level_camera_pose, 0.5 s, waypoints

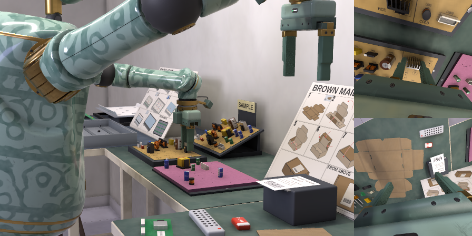R 228 51 938, 0 100 0, -28 0 96, 110. L 34 333 1679, 0 100 0, 37 0 -93, 35. Base. Camera 374, 0 14 99, 100 0 0
R557513485500600500472500596110 L508583670500600500537500407035 B500500500

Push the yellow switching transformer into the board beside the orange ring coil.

R557513484 L508575668500600500537500407035
